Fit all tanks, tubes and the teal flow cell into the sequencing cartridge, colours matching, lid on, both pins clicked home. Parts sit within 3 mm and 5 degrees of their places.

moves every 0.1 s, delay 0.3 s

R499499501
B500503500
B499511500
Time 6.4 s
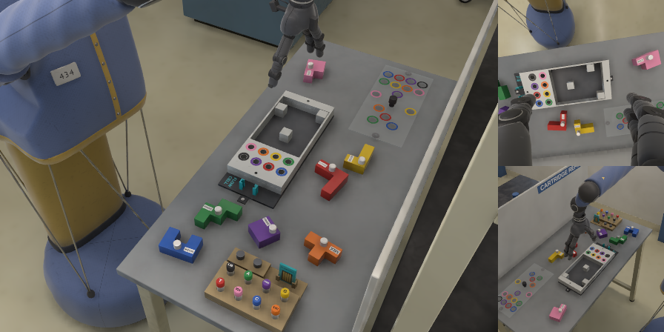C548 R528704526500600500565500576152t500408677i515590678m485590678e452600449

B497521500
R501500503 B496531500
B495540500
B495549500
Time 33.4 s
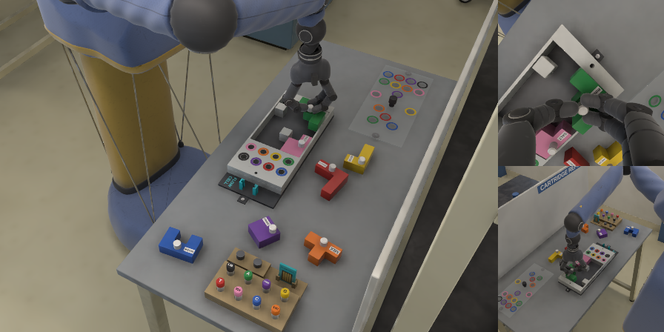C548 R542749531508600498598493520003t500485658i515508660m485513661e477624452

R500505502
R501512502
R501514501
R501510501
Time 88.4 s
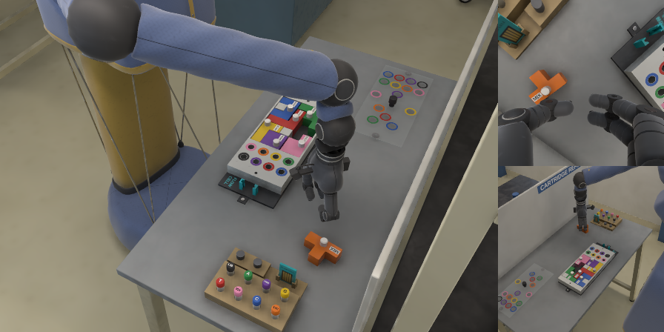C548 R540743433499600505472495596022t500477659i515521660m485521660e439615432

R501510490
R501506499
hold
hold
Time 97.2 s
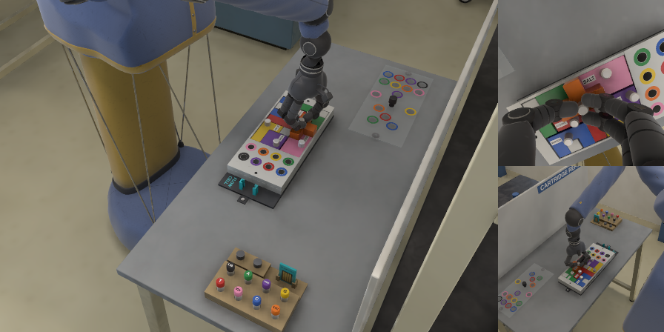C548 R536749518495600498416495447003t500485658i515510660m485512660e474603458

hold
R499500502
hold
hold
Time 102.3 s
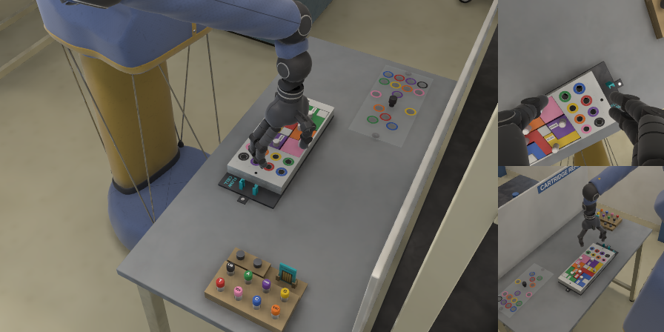C548 R516736472495600498412494453102t500433677i515557678m485559679e433595439

R476500447499503501500t500509500i500488500m500489500
R476499447499503501500t500509500i500488500m500488500
R478497448499503500500t500509500i500488500m500488500
R477497449499503500500t500511500i500487500m500487500
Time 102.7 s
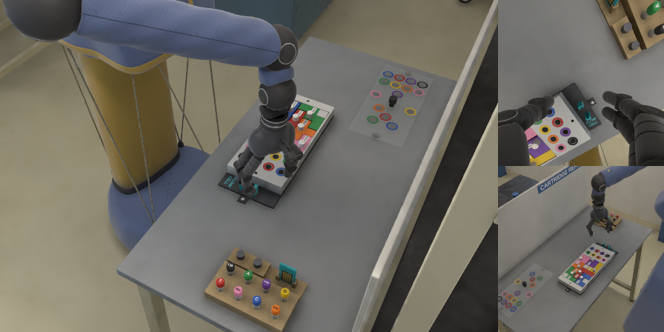C548 R506736448494600498410494458079t500443677i515544678m485546679e414605428

R477498448498502501500t500512499i500487499m500487499e476504496
R477499448498502501500t500512499i500487499m500487499e480504497
R478499449499503500500t500513500i500494500m500488500e481506497
R479500452499503500500t500512500i500495500m500495500
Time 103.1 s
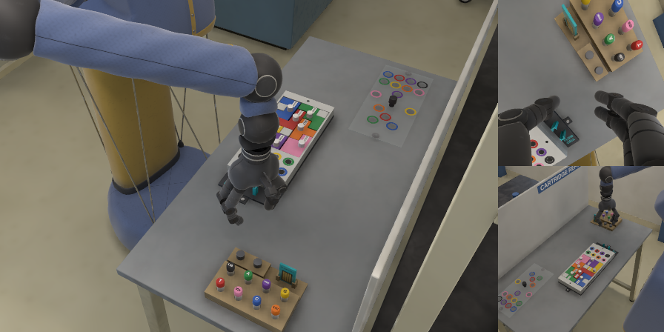C548 R496736425494600498408494461053t500456677i515529678m485532679e401608425

R481500456t500512500i500497500m500495500
R484502462499502500500i500499500m500499500
R487505469499502500500t500503499i500496499m500495499
R491507481t500503500i500499500m500499500
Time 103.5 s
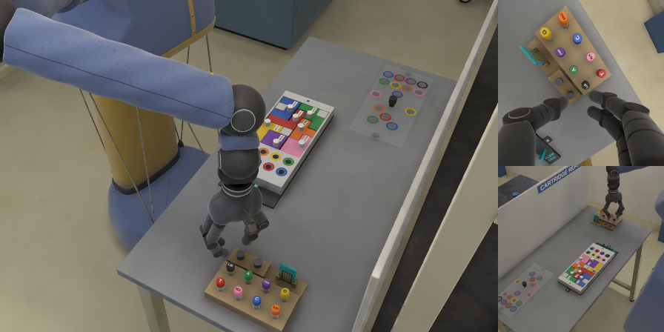C548 R487737403494600499407494465029t500470677i515522678m485522678e393610424

R496508491t500503499i500498499m500498499
R499504498t500508498i500496498m500495498e502509497
Rt500501500i500501500m500501500e502508497
R500498502499501500500t500503500i500498500m500497500
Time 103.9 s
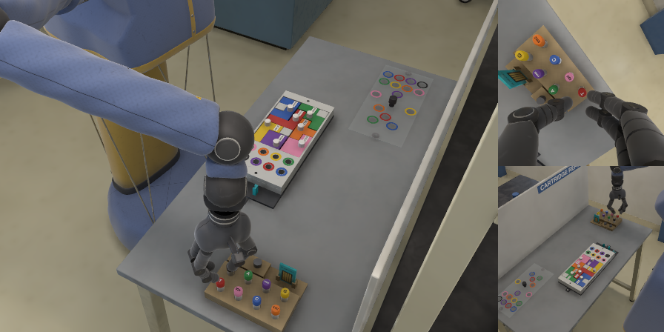C548 R483740393494600499406494466022t500475676i515519678m485519678e391614423

Rt500499502i500503502m500503502
Rt500502500i500499500m500499500
Rt500500501i500502501m500503501
Rm500502500
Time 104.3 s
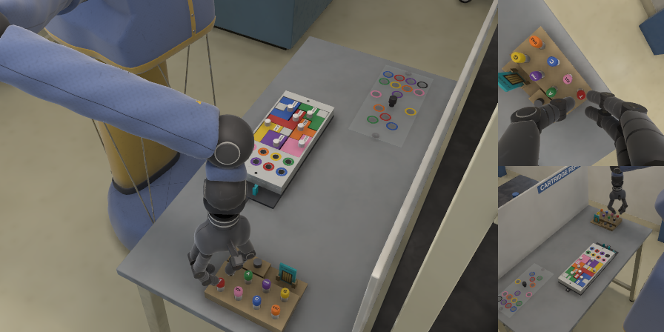C548 R483741393494600498406493467017t500479676i515519678m485518678e390615423

hold
R500497502
hold
hold
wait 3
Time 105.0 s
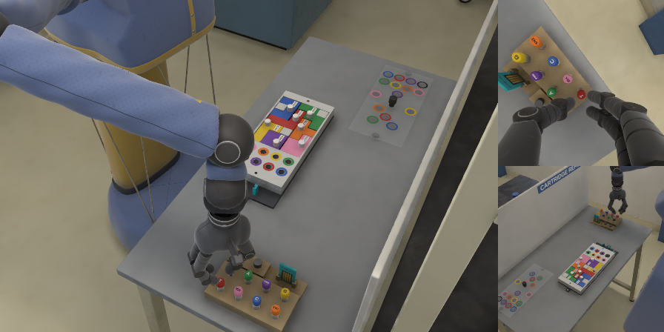C548 R483740393494600498406493467019t500479677i515520678m485520678e390615423

hold
R500505500
R501512498500499500500
R501515498
R500514500e504517495
R500511501e501518495
R499508501e501516496
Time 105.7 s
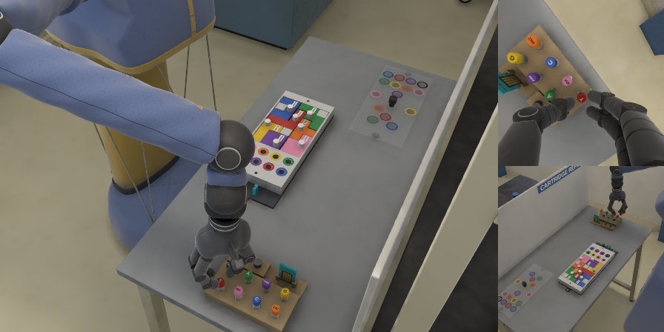C548 R483745392493600498406493466019t500479677i515520678m485520678e392617422

Re501511497
R499500502
hold
hold
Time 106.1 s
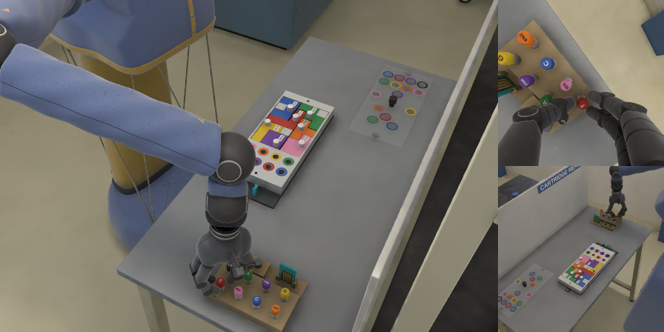C548 R483749392494600498406493466019t500479677i515520678m485520678e391622421

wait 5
Rt500505500i500495500m500495500
hold
Rt500506500i500495500m500495500
Rt500506500i500495500m500495500
Rt500501500i500495500m500499500
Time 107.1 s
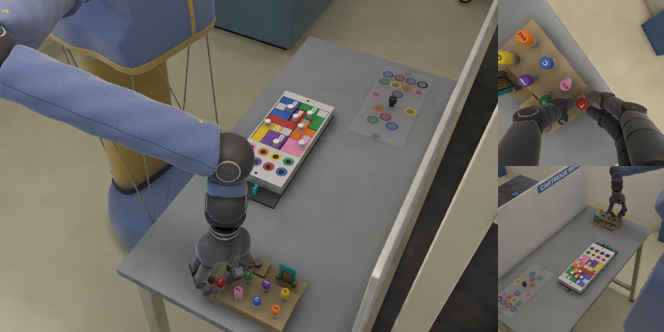C548 R483749392494600498406493466015t500481677i515518678m485518678e391622421

Ri500498500
Rt500506497i500497498m500495498
Rt500511495i500495497m500493497
Rt500511496m500493497
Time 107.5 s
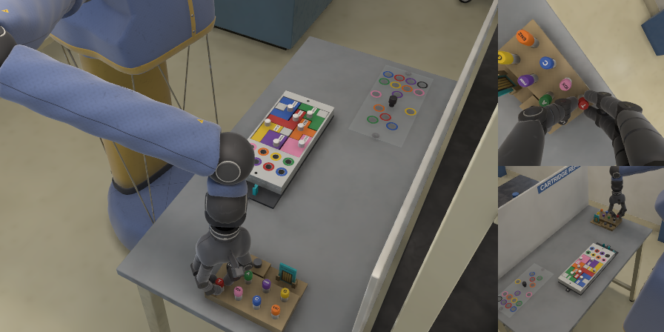C548 R483749392494600498406493466009t500484678i515514679m485516679e391622421

Rt500509497
R500492501m500492497
R499482501
R499473501
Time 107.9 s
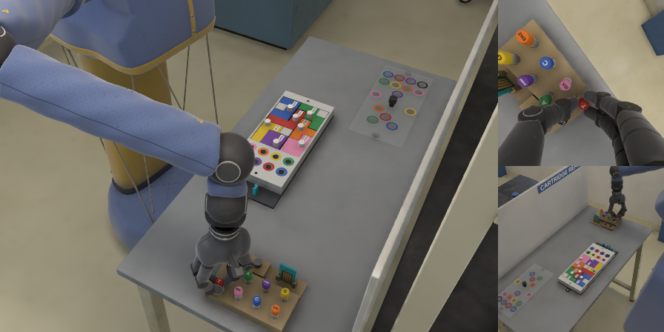C548 R483749392494600498406493466006t500486676i515513678m485516678e391622421

R500467502
R502467505500500501500
R503470509i500495498
R507476520t500509496i500494498m500491497
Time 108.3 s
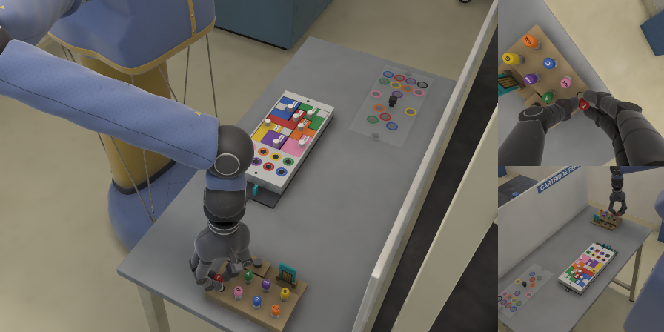C548 R483742392494600498406494466006t500486677i515513678m485516678e389618422

R511483535
R515489547e510493502
R518493554t500510496m500490497e513493502
R519496559t500511495i500493497m500489496e517495502
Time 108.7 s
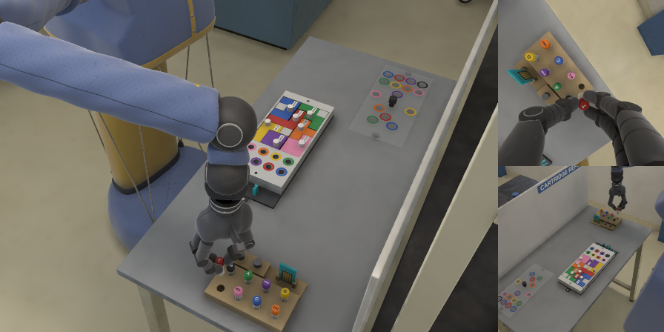C548 R485731398493600497406493466006t500486676i515513677m485516678e389614423

R520498561e521496502
R520499563
R521499564
R521500564e529498503
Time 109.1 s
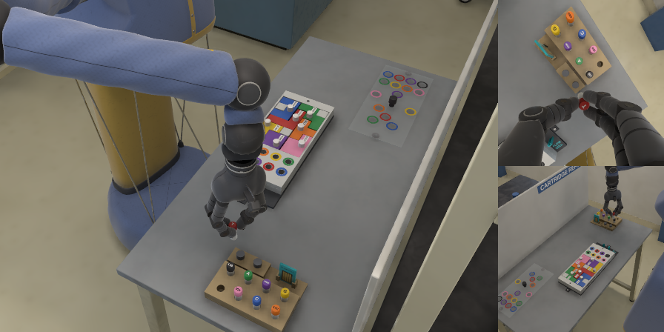C548 R493728421493600497406493466005t500486676i515512677m485515678e396610424

R521499563e532496505
R520500562e535487510
R519501559501500499500e537482515
R517503554e535489513
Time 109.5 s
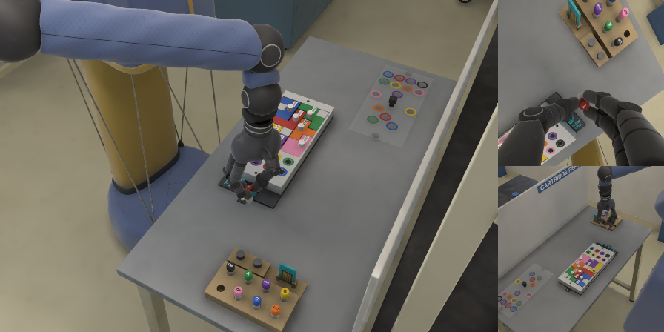C548 R501728448493600497406492466005t500486676i515512677m485515678e410607427

R516506548e533500509
R512512537e527508504
R508518524e520512501
R504519513
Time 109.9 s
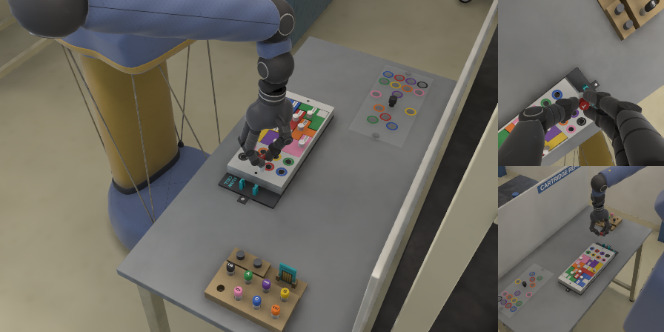C548 R509730472494600497406493466005t500486676i515512677m485515678e426602433

R501515506
R500509502
hold
R500500502
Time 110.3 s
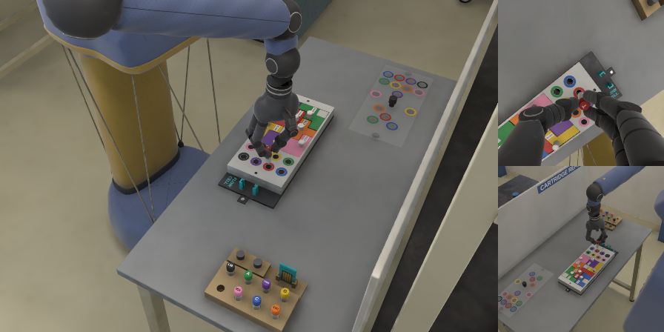C548 R512737480494600497406493466005t500486676i515512677m485515678e433606433

R500499502
hold
hold
hold
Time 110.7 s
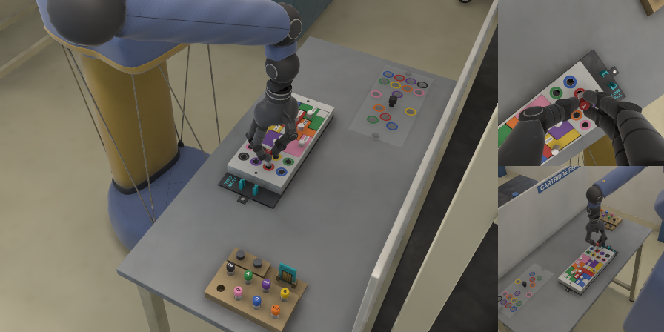C548 R512739481494600498406494466005t500486676i515512677m485515678e433607433

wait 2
R501500502500500502500
R502501502500500503500
R503503502500500504500
R502505502500500503500
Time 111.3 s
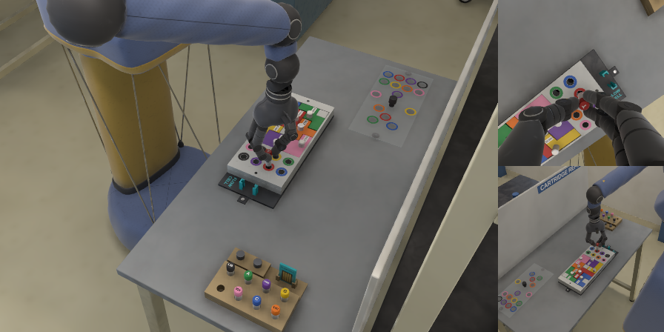C548 R512739481493600498406493466005t500486676i515512677m485515678e434607433

R500506502
R499506501
R499503501
hold
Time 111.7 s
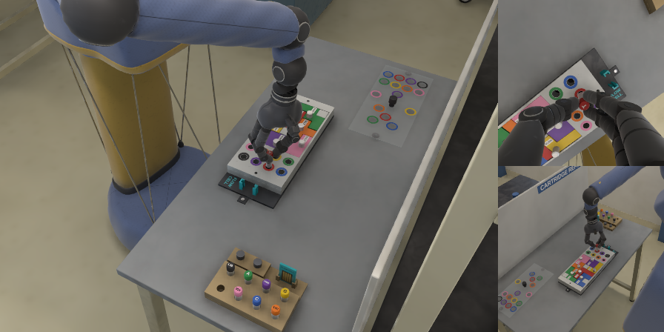C548 R513742481489599498406489466005t500486676i515512677m485515678e438608434

hold
R500506501
R500513501
R500514501
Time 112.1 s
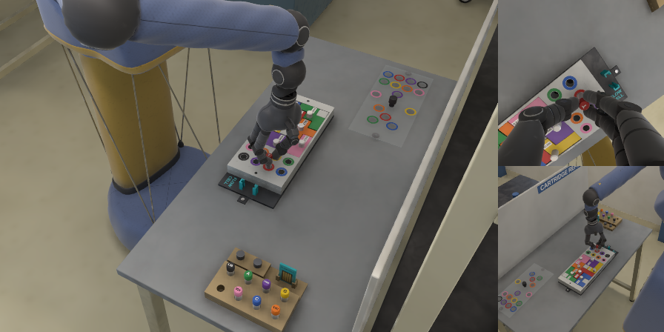C548 R513743481489599498406489466005t500486676i515512677m485515678e438609434

R500510501t500510496i500494498m500488495
R500505502
hold
hold
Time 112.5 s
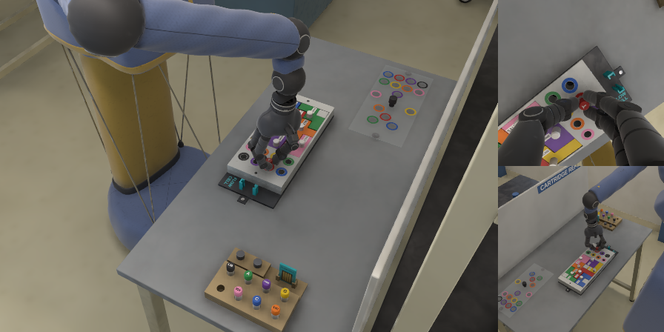C548 R513749481489599498406489466005t500486676i515512677m485515678e440613433

Rt500508497i500495499m500491497
Rt500503499i500498500m500497499
Rt500499500i500501500m500501500
Rt500498500i500502500m500502500
Rt500496500i500504500m500503500
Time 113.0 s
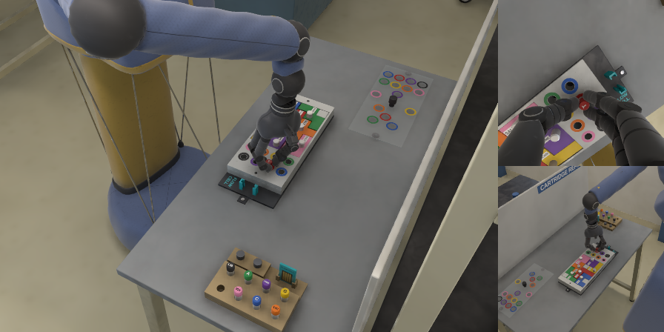C548 R513749481489599498406489466005t500486676i515513678m485515678e440613433

Rt500495500i500505500m500504500
Rt500493500i500506500m500504499
Rt500493501
Rt500493501m500500499
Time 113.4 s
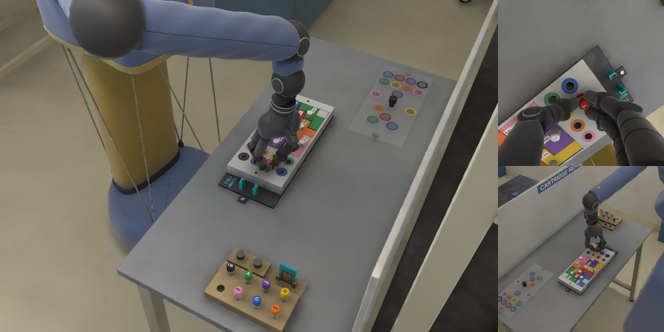C548 R513749481489599498406489466010t500484676i515515678m485519678e440613433

Ri500501500m500499500
Rt500495501
R500499501
hold
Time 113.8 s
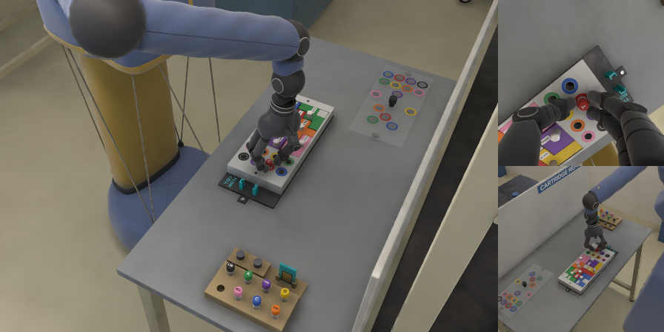C548 R513749481489599498406489466019t500479676i515520678m485521678e440613433

hold
R500497502t500498501
R500488502
R500477501t500501500e494486503
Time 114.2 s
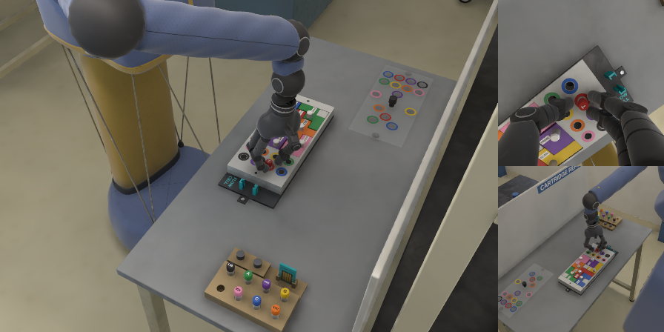C548 R513749481489599498406489466021t500477676i515520678m485520678e440613433

R499471499t500503500e490482503
R498471495
R495476480
R492482463
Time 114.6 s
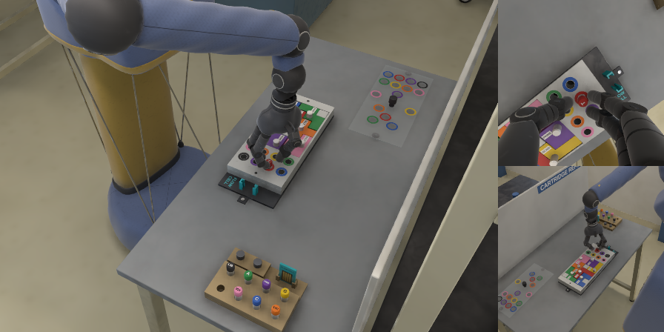C548 R513743481489599498406489466022t500476677i515520678m485520678e437607434

R489489452500500500500e468498491
R488494445e467501490
R487496442499500499500e468504490
R487498440e469504491
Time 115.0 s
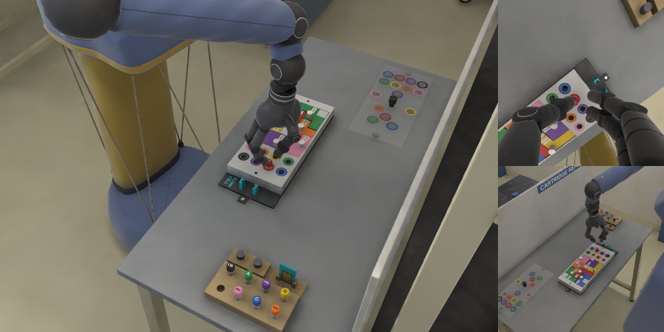C548 R510734469489599498406489466020t500478677i515520678m485520678e426604432

R486498439499500499500
R486498439
R487498439499500499500
R487499439e483506495
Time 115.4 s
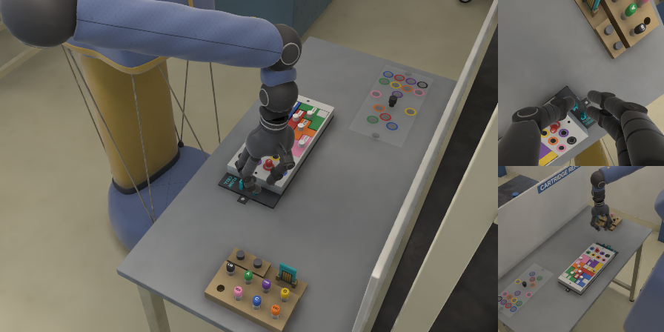C548 R506733446491600499406491466020t500478677i515520678m485520678e415605429

R487499439498500499500e488504497
R487499441
R488502446498500499500
R490505451
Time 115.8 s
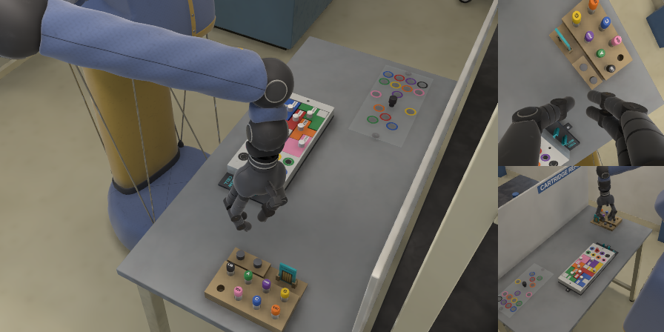C548 R499733416492600499406492466020t500478677i515520678m485520678e404608426

R492509461499500499500
R494513472
R497514485
R499511496
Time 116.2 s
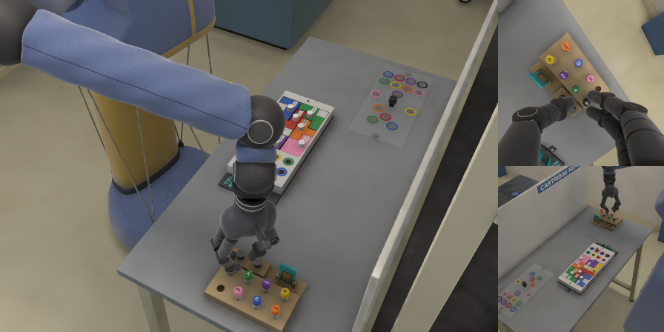C548 R495734395493600498406493466020t500478677i515520678m485520678e402611425

R500505502
Re501507498
hold
hold
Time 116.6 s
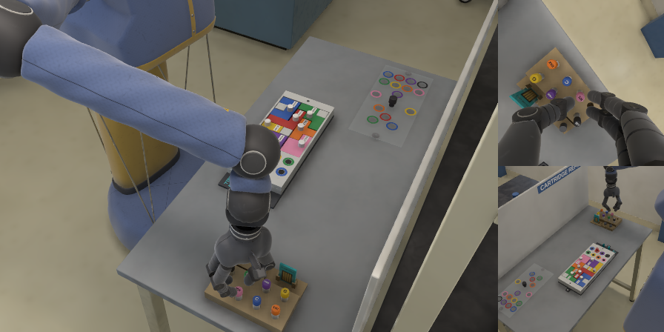C548 R493741386493600498406493466020t500478677i515520678m485520678e402615423

hold
hold
hold
R500508502
R501517502499501500500
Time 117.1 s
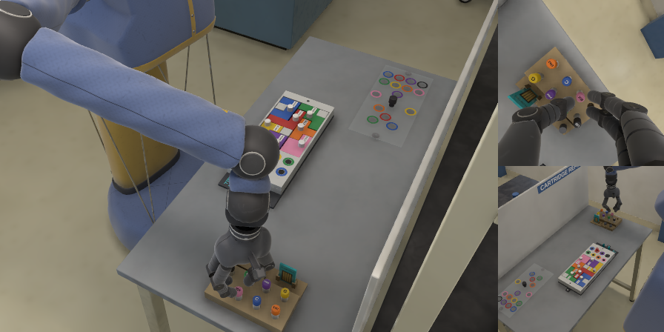C548 R493741386493600498406493466020t500478677i515520678m485520678e402616423

R501519501
R500514501e502517495
R499507502e500514496
Re501508498
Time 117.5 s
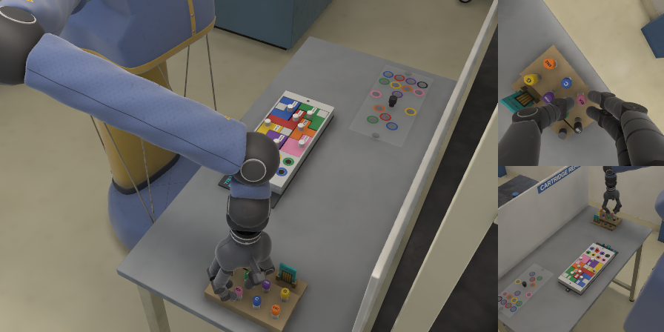C548 R493747386493600497406493467020t500478677i515520678m485520678e403619422

hold
hold
Rt500505500i500496500m500497500
Rt500506500i500495500m500496500
